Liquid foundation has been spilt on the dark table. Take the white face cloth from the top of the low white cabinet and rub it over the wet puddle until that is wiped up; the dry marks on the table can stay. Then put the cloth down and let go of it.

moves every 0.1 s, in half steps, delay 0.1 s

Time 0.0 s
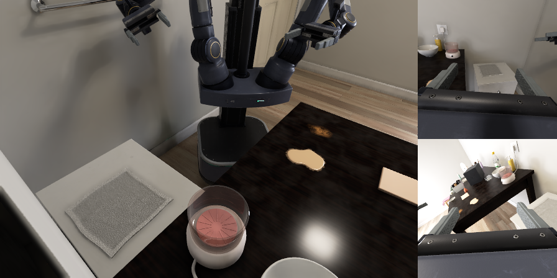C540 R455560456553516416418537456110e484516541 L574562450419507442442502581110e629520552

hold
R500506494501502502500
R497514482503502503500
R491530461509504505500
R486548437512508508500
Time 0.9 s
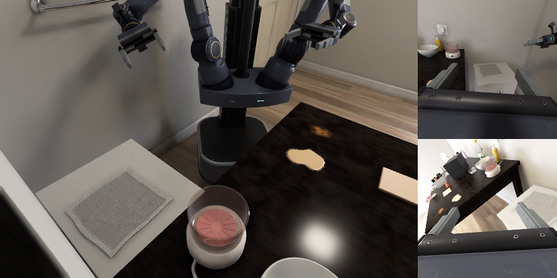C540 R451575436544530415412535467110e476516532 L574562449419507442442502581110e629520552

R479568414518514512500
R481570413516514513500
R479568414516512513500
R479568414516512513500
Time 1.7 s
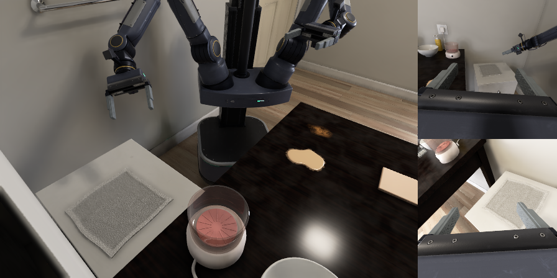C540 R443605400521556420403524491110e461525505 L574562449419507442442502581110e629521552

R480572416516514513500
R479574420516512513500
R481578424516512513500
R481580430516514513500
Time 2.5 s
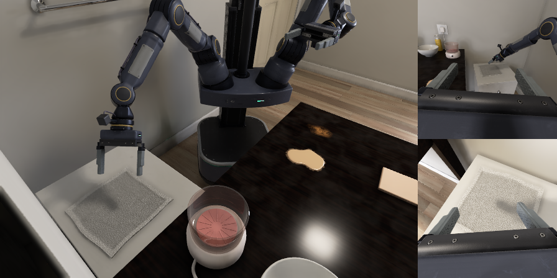C540 R435639369497575434401506511110e467547466 L574562449419507442442502581110e629521552

R492566475510510509500
R495542487507506506500
R497520497
R498508501501500502500
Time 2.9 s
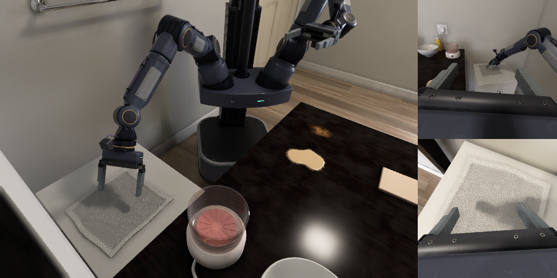C540 R434651364490579440401501517110e473559455 L574562449419507442442502581110e629521552

hold
hold
hold
hold
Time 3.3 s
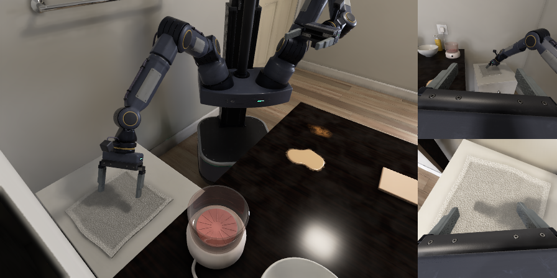C540 R433652364490579440401500517110e473560454 L574562449419507442442502581110e629521552

hold
R501496502
hold
R501496502
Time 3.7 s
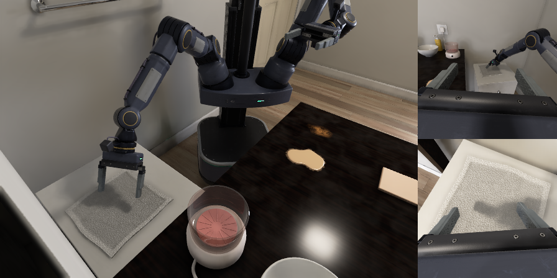C540 R433652364490579440401500517110e473560454 L574562449419507442442502581110e629521552

hold
hold
R501500502
R497512499
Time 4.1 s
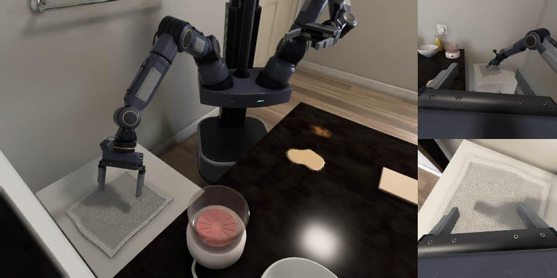C540 R433652365490579440401500517110e473560455 L574562449419507442442502581110e629521552

R496526495
R493534494
R494536496
R496528495
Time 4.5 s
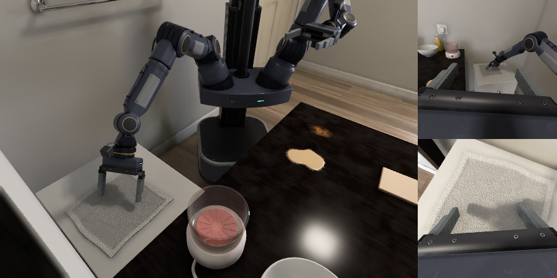C540 R432657363490579440401500517110e472564453 L574562449419507442442502581110e629521552

R497522497
R497510499
R501508502
R501506502
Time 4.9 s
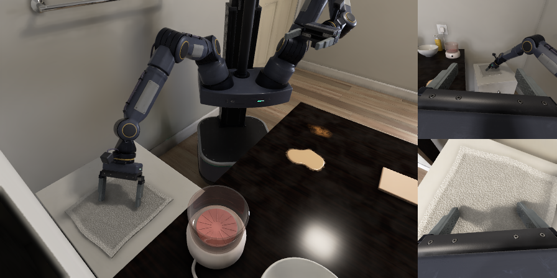C540 R432661363490579440401500517110e470568452 L574562449419507442442502581110e629521552

R501506502
R501506502
hold
R501506502
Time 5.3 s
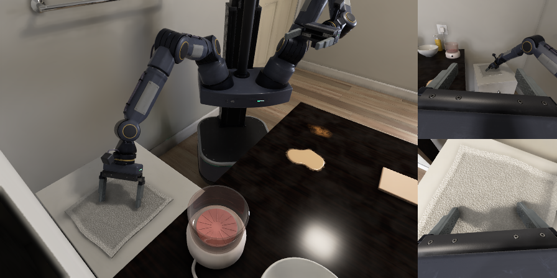C540 R432662363490579440401500517110e470569452 L574562449419507442442502581110e629521552

hold
hold
R501506502502500499490
R501506502502500499490
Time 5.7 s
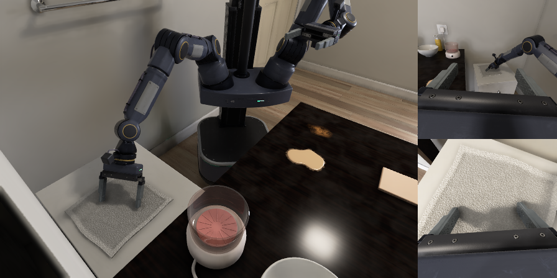C540 R432662363490579440401500517110e470569452 L574562449419507442442502581110e629520552

R501506502502500499490
hold
R501506502504500499490
R501506502504500499490
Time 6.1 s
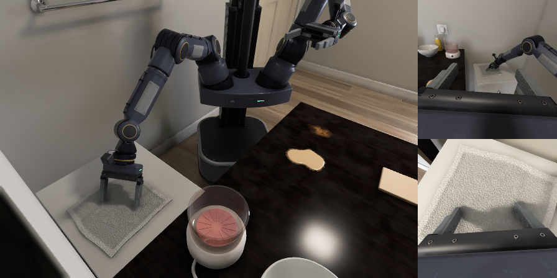C540 R432662363490579440401500517094e470569452 L574562449419507442442502581110e629521552

R501506504502500499490
R501506504502500499490
R501506504504500499490
R501506502504500500490
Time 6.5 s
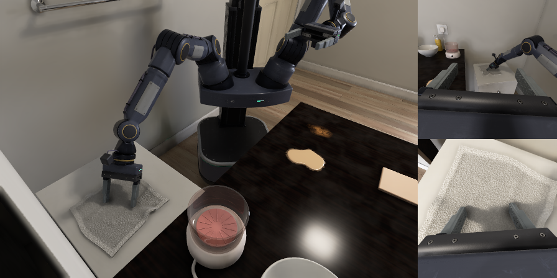C540 R432662362490580441402500517074e471569451 L574562449419507442442502581110e629521552

R503506503502500499490
R503506503502500499490
R500506504504500499490
R499506503504500499490
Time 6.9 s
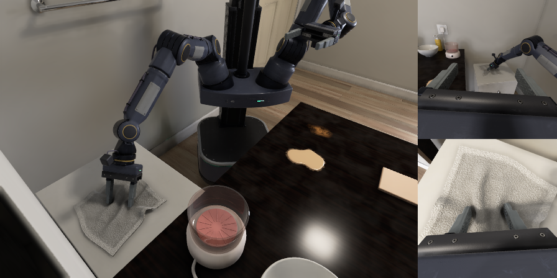C540 R432662362490581442402500517055e472570451 L574562449419507442442502581110e629521552

R501508502502500499490
R501508504502500499490
R501506504504500499490
R501506504504500499490
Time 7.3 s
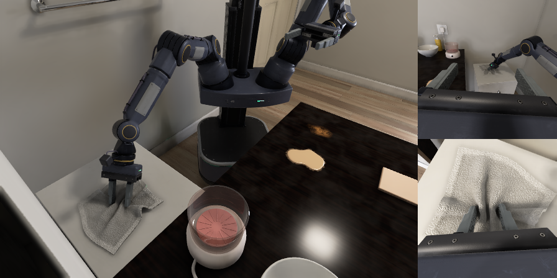C540 R432662362490581443402500517035e472570450 L574562449419507442442502581110e629521552

R501506502502500499490
R501506504500500500490
R501506504500500500490
R501506504502500499490
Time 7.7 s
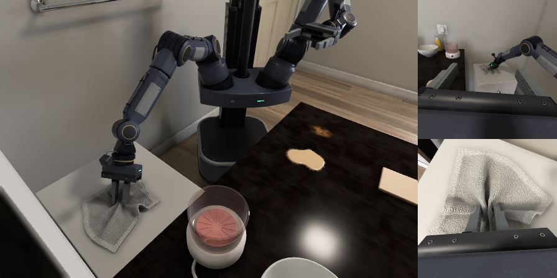C540 R432662362490582443401500517016e472570450 L574562449419507442442502581110e629521552

R501506502502500499493
R501506502502500499493
R501506502502500499495
R501506502502500499495
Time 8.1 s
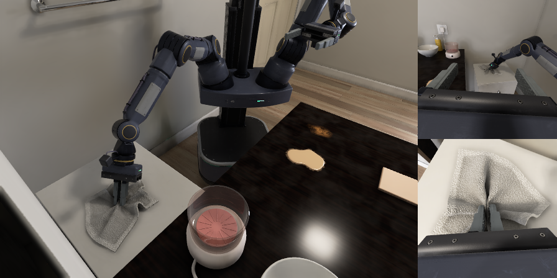C540 R432662362490582443402500517008e473570450 L574562449419507442442502581110e629521552

hold
R501496502500500500500
R503486503500498500500
R508470503500496500500
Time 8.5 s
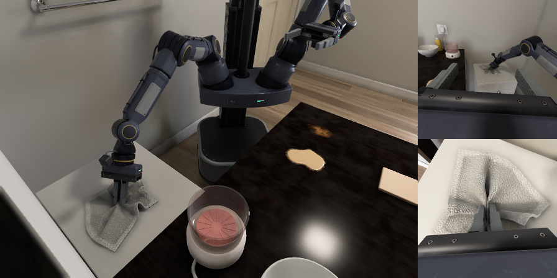C540 R432662362490582444402500517008e473570450 L574562449419507442442502581110e629521552

R514436503500490500500
R520406503500488500500
R524388501500486500500
R526386501500486500500
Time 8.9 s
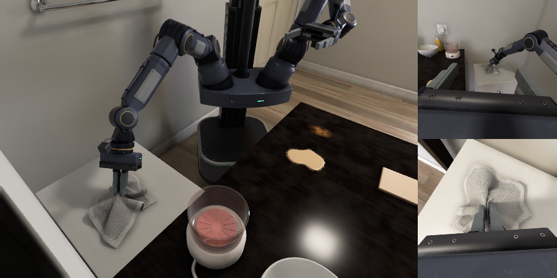C540 R435648363494582443401500511008e474562453 L574562449419507442442502581110e629521552

R524384501500484500500
R527384502500484500500
R533386502498484501500
R539388502498484501500
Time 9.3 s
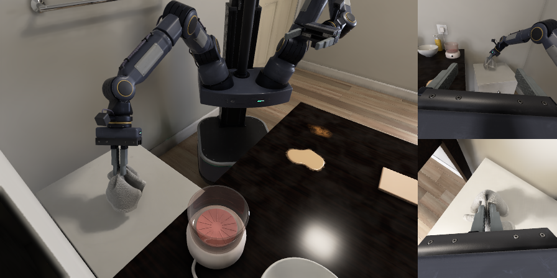C540 R440624363500582443400500500008e477550459 L574562449419507442442502581110e629521552

R546394503500484500500
R555398504499484498500
R566402504499484498500
R576408507500484500500
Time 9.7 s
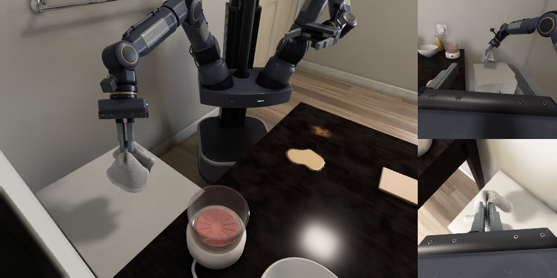C540 R451603363506581442401500490008e481541465 L574562449419507442442502581110e629521552

R586418507500484500500
R595430506500486500500
R602440507500484500500
R606452508498484501500
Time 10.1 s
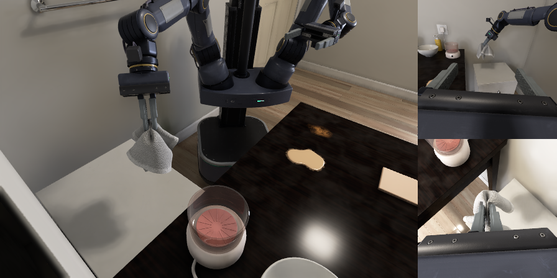C540 R469587364512581443402500480008e487535471 L574562449419507442442502581110e629521552

R609464509499484498500
R617470508499484498500
R615482509500484500500
R615490509500484500500
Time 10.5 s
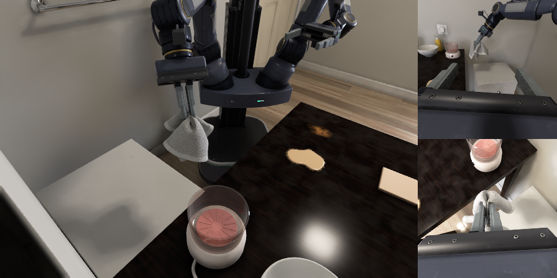C540 R492580366518581444405500469008e495530475 L574562449419507442442502581110e629521552

R618496510499484498500
R618500510499484498500
R616502510497484499500
R615502509498484501500
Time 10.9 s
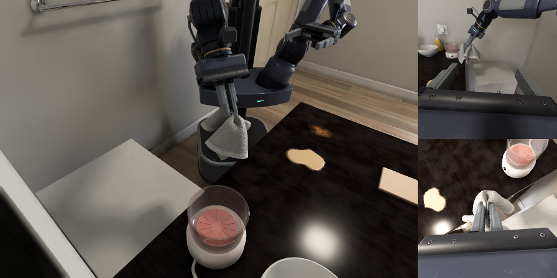C540 R516579367525581446409501459008e503529477 L574562449419507442442502581110e629521552

R618500510500484500500
R617500508500484500500
R618500510499484498500
R616504510497484499500
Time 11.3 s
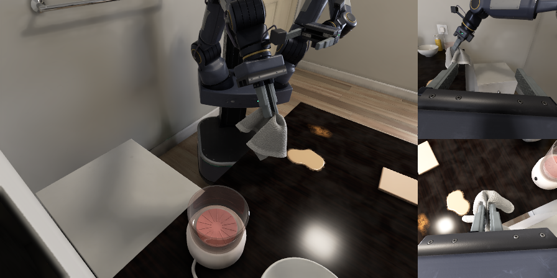C540 R541580369530581449414500450008e512530477 L574562449419507442442502581110e629521552

R613512509497484499500
R609528509499484498500
R586554507500490500500
R562580506
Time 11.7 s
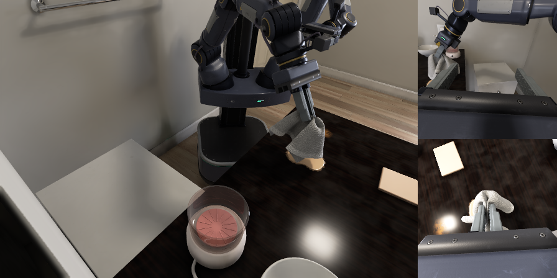C540 R564584370536580452419500441008e521534475 L575562449419507442442502581110e629521552

R532596505
R510602505
R497584503
R497560503
